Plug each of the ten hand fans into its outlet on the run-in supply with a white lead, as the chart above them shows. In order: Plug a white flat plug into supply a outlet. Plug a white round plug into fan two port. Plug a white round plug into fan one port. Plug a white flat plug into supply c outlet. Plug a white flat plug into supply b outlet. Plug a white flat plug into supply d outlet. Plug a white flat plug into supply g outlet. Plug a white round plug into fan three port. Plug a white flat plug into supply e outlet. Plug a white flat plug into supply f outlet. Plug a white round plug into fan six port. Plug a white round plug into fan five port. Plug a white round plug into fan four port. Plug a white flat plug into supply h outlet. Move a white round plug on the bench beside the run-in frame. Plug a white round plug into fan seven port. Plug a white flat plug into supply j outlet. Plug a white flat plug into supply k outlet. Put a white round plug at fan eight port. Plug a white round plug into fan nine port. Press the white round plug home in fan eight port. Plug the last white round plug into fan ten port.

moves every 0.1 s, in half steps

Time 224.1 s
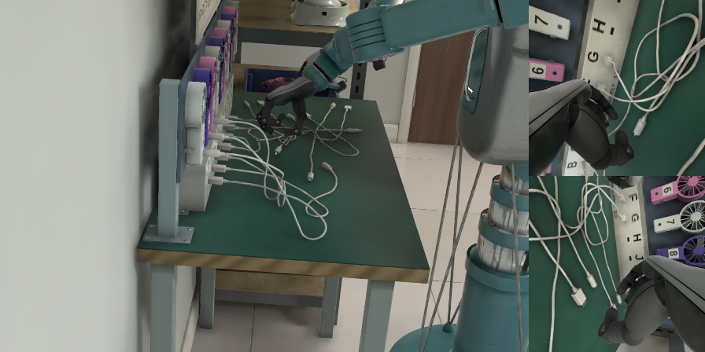C523 R538632708478586547410500457015t517526606i518568607m507543574e608551745 L518641641487587453596500473012t517472606i518435608m506456574e555571589

hold
hold
L500500502
hold
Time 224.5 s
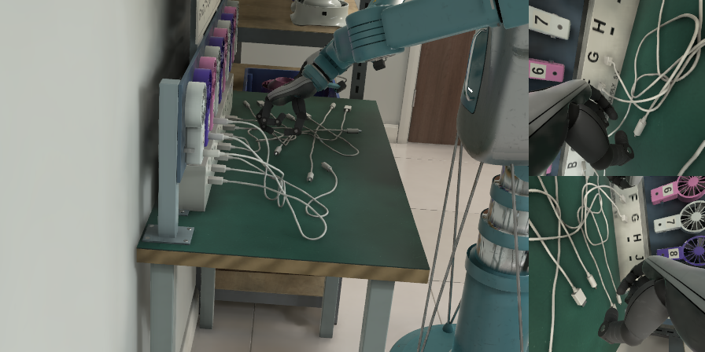C523 R538633708478586547410500457015t517526606i518568607m507543574e608551745 L518641641487587453596500473012t517472606i518435608m506456574e556571589

hold
hold
hold
hold
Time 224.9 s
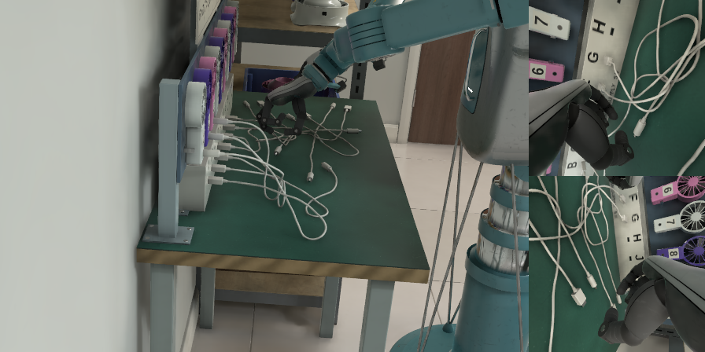C523 R538632708478586547410500457015t517526606i518568607m507543574e608551745 L518641641487587453596500473012t517472606i518435608m506456574e556571589

hold
L500510500500490498500e512516509
L500520500502480498500e525530518
L500530500502472500500e536534530
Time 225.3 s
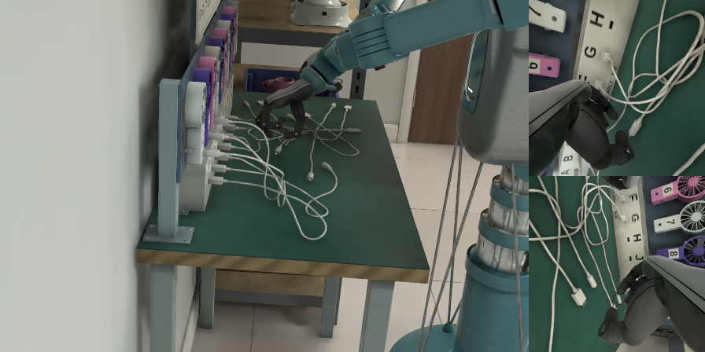C523 R538632708478586547410500457015t517526606i518568607m507543574e608551745 L518644641492588453599500483012t517472606i518435608m506456574e558575591

L500534498502470500500e542532540
L502534498502476500500e541526536
L502530498502486500500e533520526
L500524498e520514513
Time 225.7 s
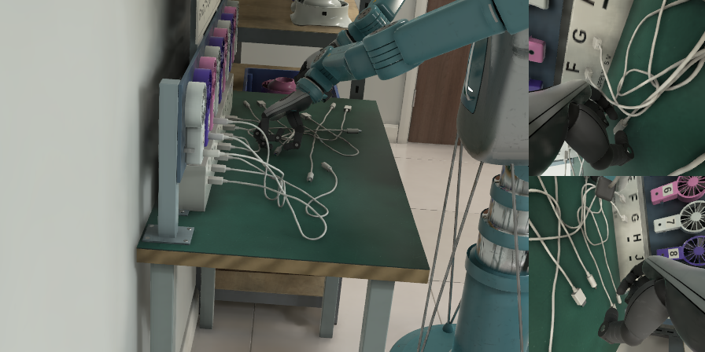C523 R538632708478586547410500457015t517526606i518568607m507543574e608550745 L518651641500588453600499498012t517472606i518434608m506456574e566580598

L500516500500506500500
L500508502500520500500
L500506500500530500500
L500506500500530500500e484520453
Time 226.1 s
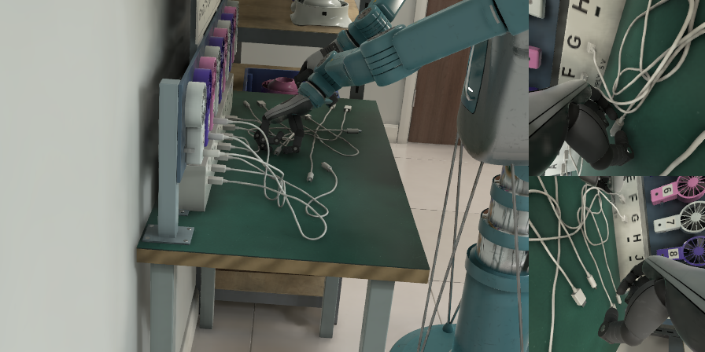C523 R538632708478586547410500457015t517526606i518568607m507543574e608551745 L518652641492588454599500484011t517472606i518435607m506457574e565582594

L502506500500526498500
L502506500500516498500t501498500i500502501
Lt501495500i500504501
hold
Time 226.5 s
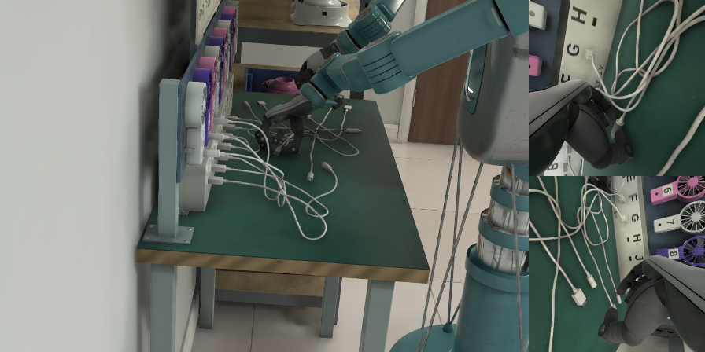C523 R538632708478586547410500457015t517526606i518568607m507543574e608551745 L517652641488589455597501475008t518469606i518436607m506457574e563584589

Li500504500
Lt500498500i501505500
Lt500498500
Li501504500
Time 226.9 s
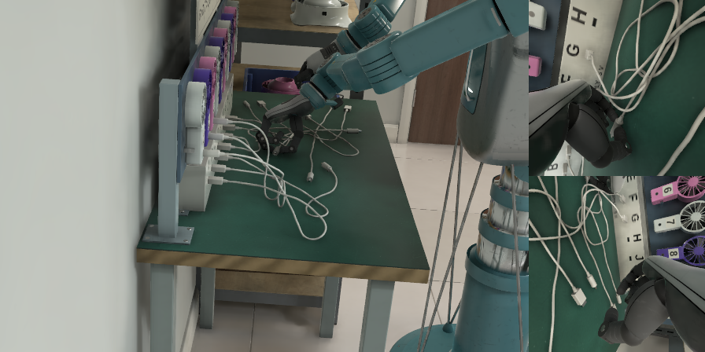C523 R538632708478586547410500457015t517526606i518568607m507543574e608551745 L517652641488589455597500475003t517466606i518440607m506457574e563584589

Lt500498501i500504501
Lt500497500i500504501
Lt500502500i499500500
Lt501492496i501507496m500500499
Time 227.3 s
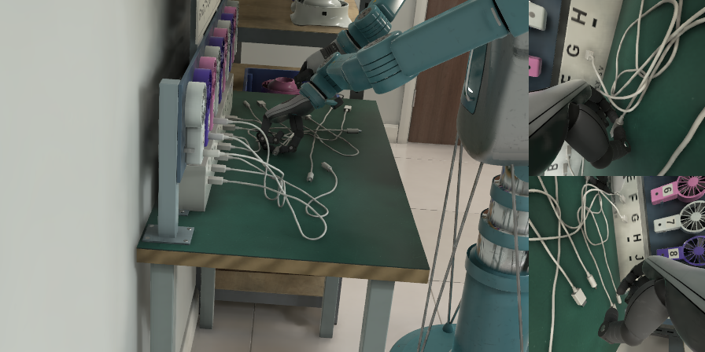C523 R538632708478586547410500457015t517526606i518568607m507543574e608551745 L517652641488589455597500475001t517465606i518442608m506457574e563584589

Lt502484491i503515491m500500497
Lt503478486i504520487
L503498495m500500497
L502492490i504520487m500500497
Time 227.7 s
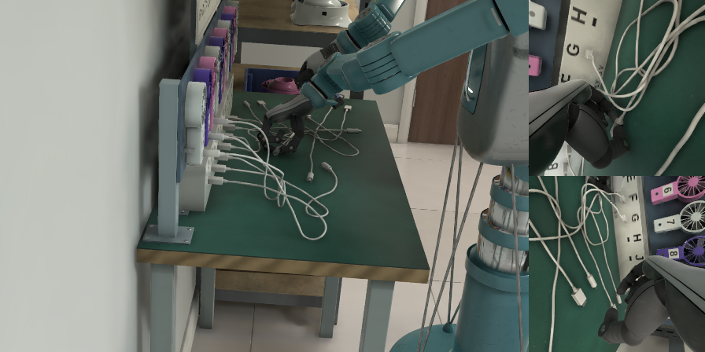C523 R538633708478586547410500457015t517526606i518568607m507543574e608551745 L518652641488589455597500475000t517464606i519442607m506456571e563584589

L499484477498502500500m500500497
L499478467500506500500t503481488i503518488m500500497
L499476457500508500500t503485491i503515491m500500497
L500478453500508500500t502489494i502512494m500500497
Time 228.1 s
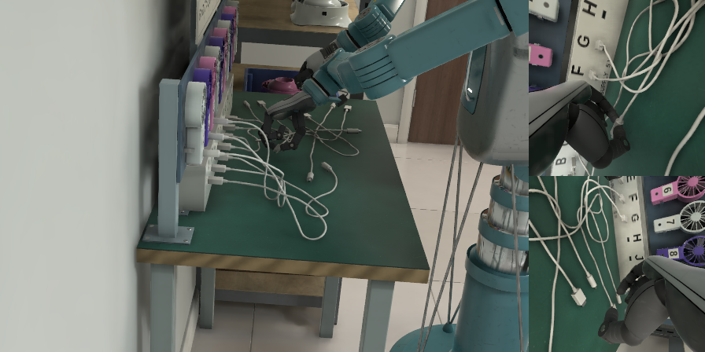C523 R538632708478586547410500457015t517526606i518568607m507543574e608551745 L518647633486589456596500470000t518464606i518442608m506456567e558584579

L504478454498512500500t502486492i503514492m500500497
L510476453498518500500t502484490i503516490m500500497
L517474452500524500500t502481488i504517488m500499498
L519472451500530498500t503479486i505519487m500499498e482476416
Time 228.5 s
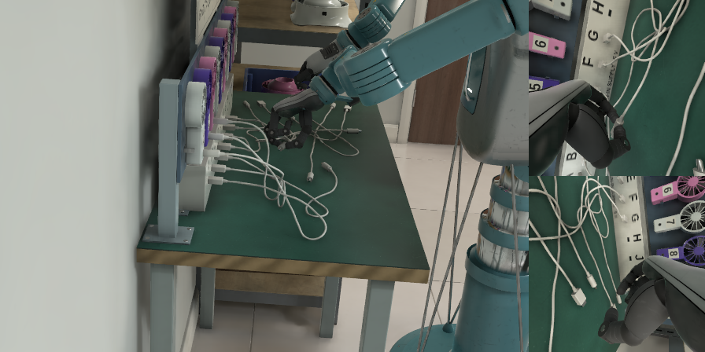C523 R538632708478586547410500457015t517526606i518568607m507543574e608551746 L520642623479589458590500456000t518464607i519443608m506456563e554582563

L521470449498532498500t503478484i504521485m500499499e484470415
L521472449498532500500e492470416
L517476459500528500500
L513482468500520500500
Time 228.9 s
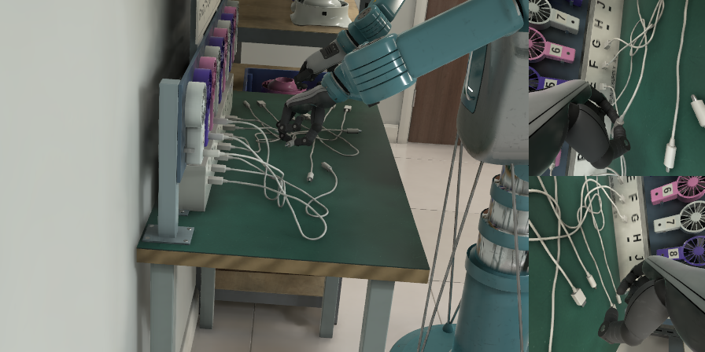C523 R538632708478586547410500457015t517526606i518568607m507543574e608550745 L524636614471588464578500438000t518464607i519443608m506455563e552576546

L508490483500512500500t503479486i504519486
Lt502483489i503516489m500499499
L500500500498500498500t501487492i502513492m500499498
Lt501489494i502510494m500499499
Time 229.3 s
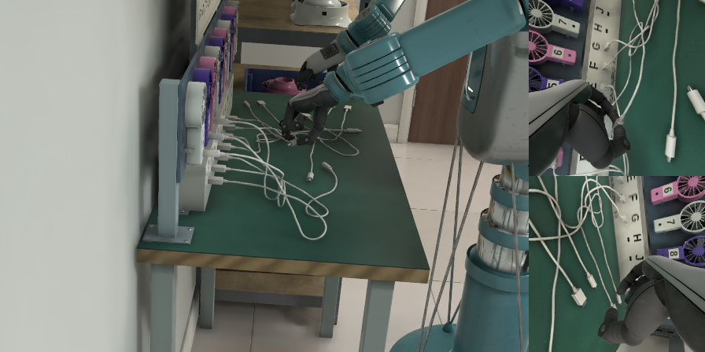C523 R538633708478586547410500457015t517526606i518568607m507543574e608550745 L524635613470588464576499435000t518464607i520443608m506454561e552575542

hold
Lm500501501
hold
L500500502
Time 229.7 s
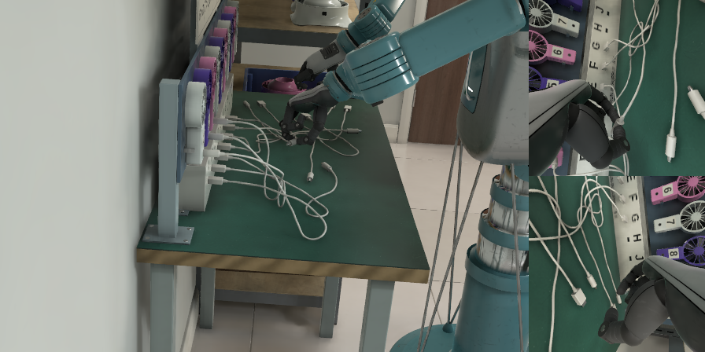C523 R538632708478586547410500457015t517526606i518568607m507543574e608550745 L524635613470588464576499435000t517464606i519443608m506455562e552575542

L499496506500504500500
L497492514500510500500
L494484525500520502500
L492476535500528502500
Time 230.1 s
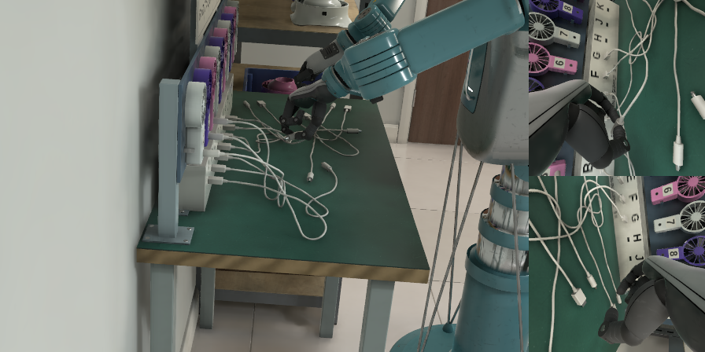C523 R538632708478586547410500457015t517526606i518568607m507543574e608550745 L523633617466588467569500427000t517464607i519443608m506455562e552573543

L491472541500534500500
L490470545500536500500
L490470545500536502500e484468509
L490470545500534502500e483466511
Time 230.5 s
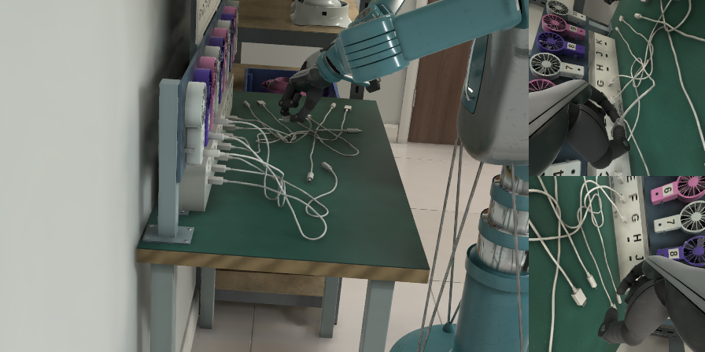C523 R538633708478586547410500457015t517526606i518568607m507543574e608551745 L521626626458588477548500412000t517464606i519443608m506455562e549568545

L483474548500534500500
L473476549500534500500
L460480551500532500500t503488493i501512493
L450484552500530500500t503486492i502514491
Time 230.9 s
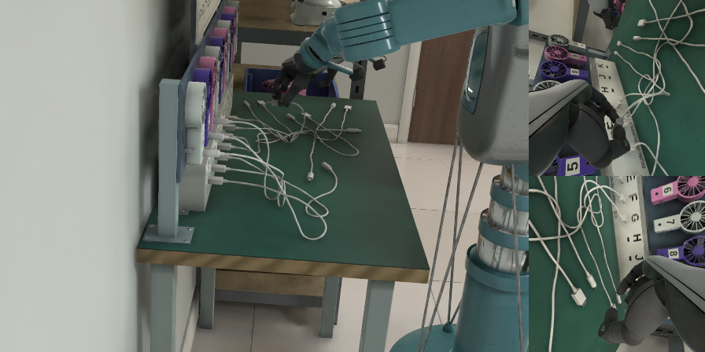C523 R538632708478586547410500457015t517526606i518568607m507543574e608551745 L514622638453587487525499403000t518464607i518443608m506455562e546561549

L445486553502530502500t503484490i503516490
L443486553502528502500t503481488i504517488
L444486549500526500500t503479486i504519486
L448488542500522500500t503477485i505520485e495466550
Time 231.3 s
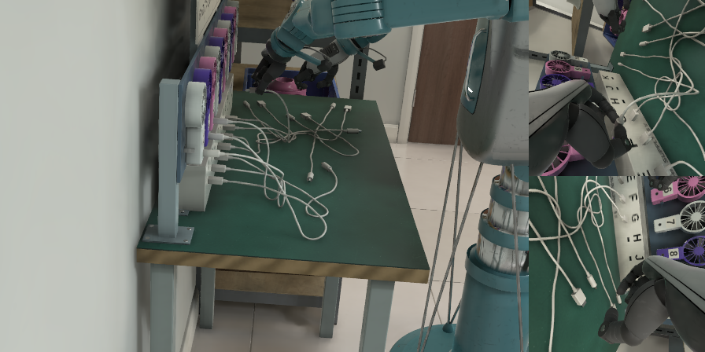C523 R538632708478586547410500457015t517526606i518568607m507543574e608551745 L502619649451587496506499400000t519464607i519443608m506455562e544555559

L454492531502514502500e499476541
L461494518502508502500
L474498507
L485500501t502481487i504518488
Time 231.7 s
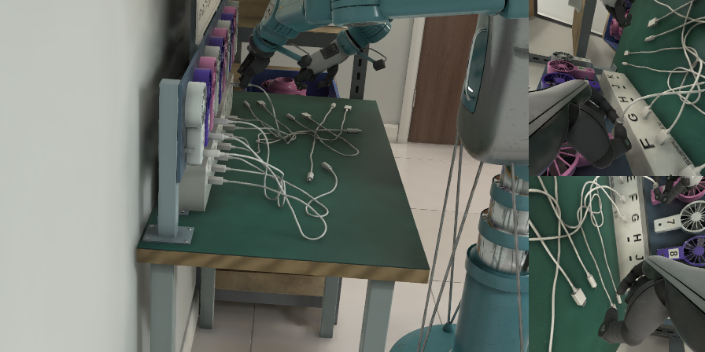C523 R538633708478586547410500457015t517526606i518568607m507543574e608550745 L495618652450587499500499400000t519464607i518443608m506455562e544552566

L494500499t501484490i503515490
L498500500t500488493i502511493m500499499
Lt500489494i502510494m500499500
hold
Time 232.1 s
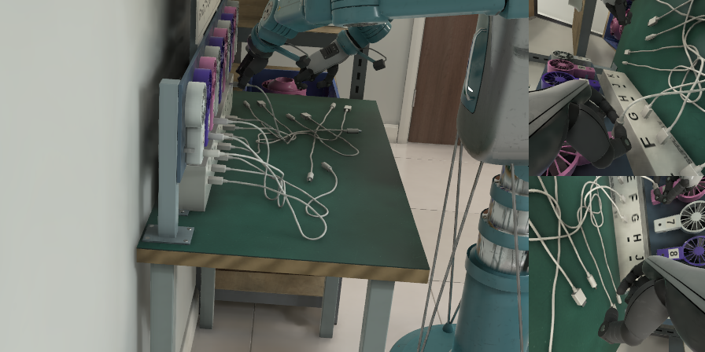C523 R538633708478586547410500457015t517526606i518568607m507543574e608550745 L494618652450587499500500400001t519464607i519443608m506454562e544552566

L500500500500502500500m500500501
L500500500500506500500
L498502500500510500500
L498502500500514500500
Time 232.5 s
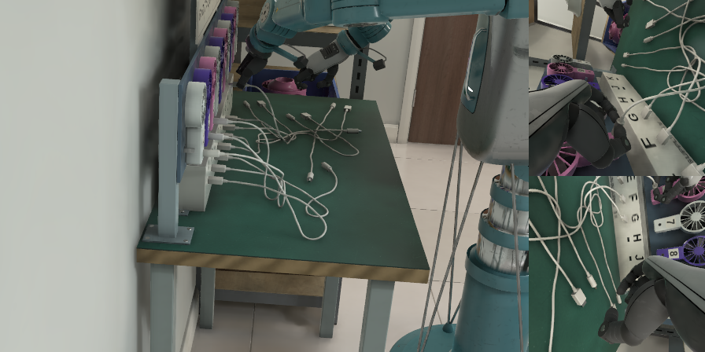C523 R538632708478586547410500457015t517526606i518568607m507543574e608550745 L494618652450587502495500400001t518464607i519443608m506454562e544552566

L498502500500514500500
L498500500500508500500
hold
hold
L500500498
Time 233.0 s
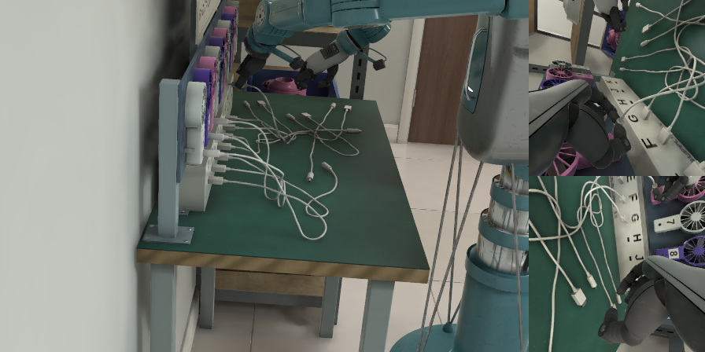C523 R538632708478586547410500457015t517526606i518568607m507543574e608550745 L494618652450587505490500401001t518464607i519443608m506454562e544553566

L499498496
hold
hold
hold
L498500500
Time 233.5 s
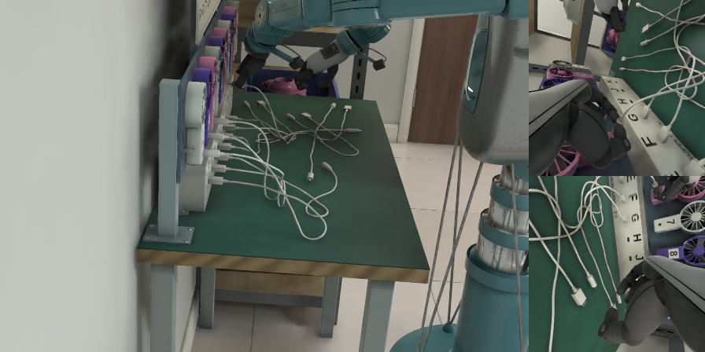C523 R538632708478586547410500457015t517526606i518568607m507543574e608550745 L494618652450587505490500401001t518464607i519443608m506454562e544553565

L496500501
L496500501
L496500499
L494500499
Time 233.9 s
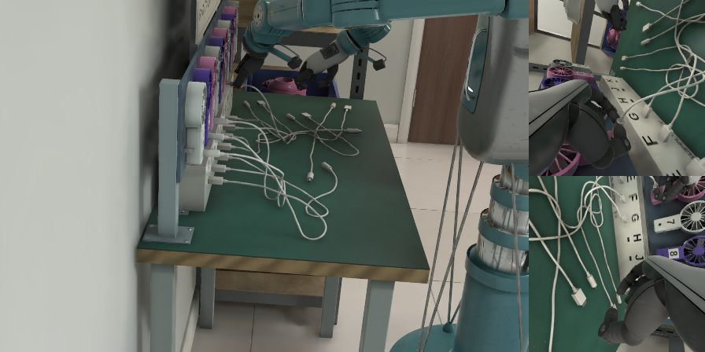C523 R538632708478586547410500457015t517526606i518568607m507543574e608550745 L493618652450587505490500401001t518464607i519443608m506454562e544553566

L494500501
hold
L496500501t502489494
hold
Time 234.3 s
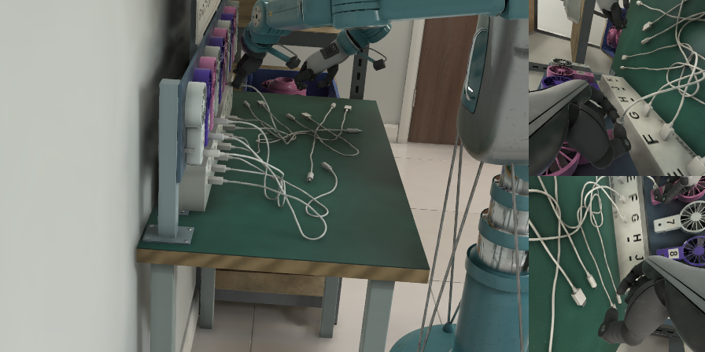C523 R538632708478586547410500457015t517526606i518568607m507543574e608550745 L492618652450587505490500401001t519464607i520443608m506454562e544553566

Lt501488493i501511493
Lt502486491i502513491
Lt502484490i503515490
Lt502480487i504518487
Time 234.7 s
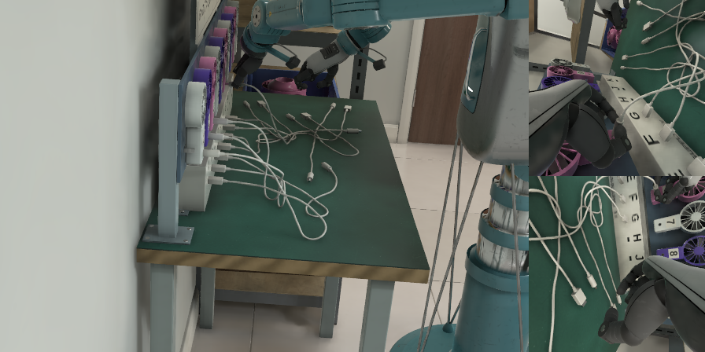C523 R538632708478586547410500457015t517526606i518568607m507543574e608550745 L492618652450587505490500401001t519464607i518443608m506454562e544553566

L497500497t502478486i505520486
L494500499t502478485i505521485
L490500498
R500500500 L489500495
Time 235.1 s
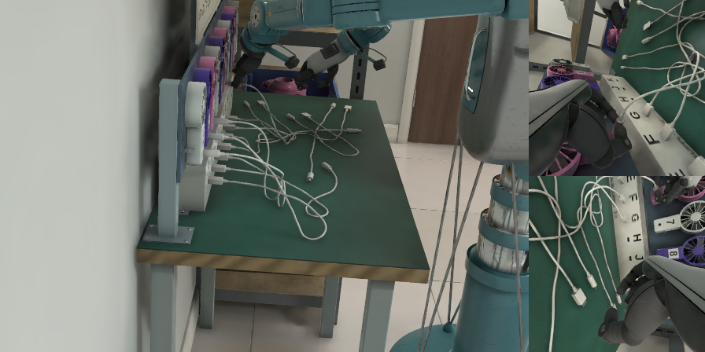C523 R539632708478586547410500457015t517526606i518568607m507543574e608550745 L492618652450587505490500401001t519464607i518443608m506454562e544554567

hold
hold
L490500498
hold
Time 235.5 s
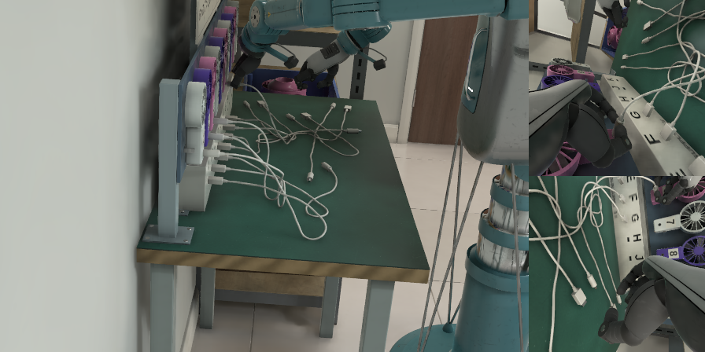C523 R539632708478586547410500457015t517526606i518568607m507543574e608550745 L491618652450587505490500401001t520464607i518443608m506454562e544554567

L492500498
hold
hold
L496500499t500488493i502511493
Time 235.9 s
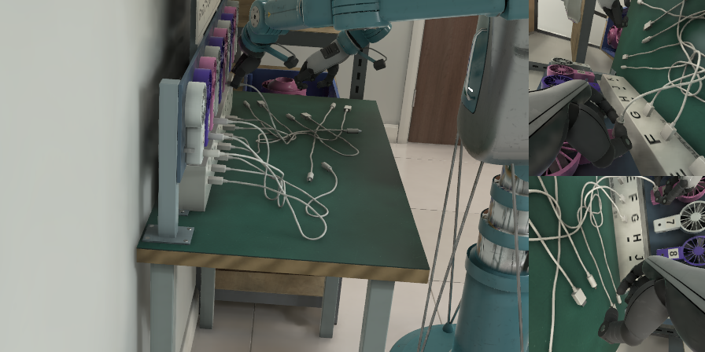C523 R539632708478586547410500457015t517526606i518568607m507543574e608550745 L491618652450587505490500401001t520464607i518443608m506454562e544554567

L498500500t499500500i500501500
L500500500t500501500i500499500
Lt500502500i500498500
Lt500502500i500497500
Lt500503500i500497500
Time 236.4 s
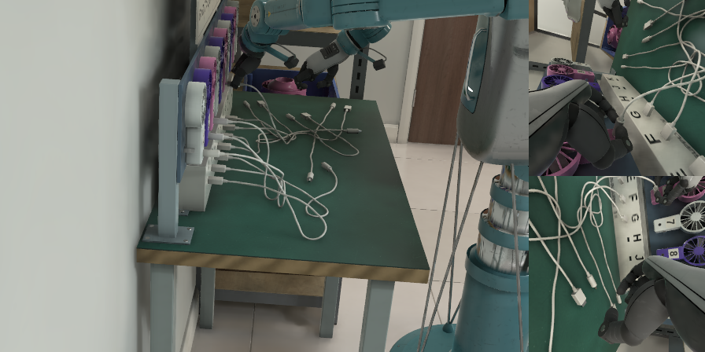C523 R538632708478586547410500457015t517526606i518568607m507543574e608550745 L491618652450587505490500401004t520466607i518441608m506454562e544554567

Lt499505501i499495500m500501504
Lt498503500m500501506
hold
L508500502500498500500t499500499m500500506
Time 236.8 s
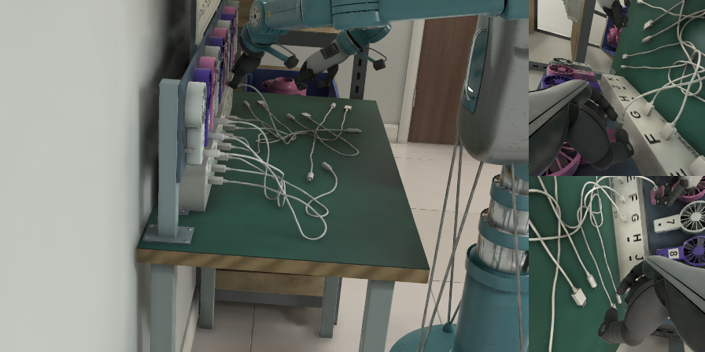C523 R538632708478586547410500457015t517526606i518568607m507543574e608550745 L491618652450587505490500401009t518470607i518436608m506456568e544554567

L514502503500494500500m500500505e498484500
L518502502500492500500m500500502e496482499
L518502502500492500500i500501500m500500502e498486500
L510502500m500500502
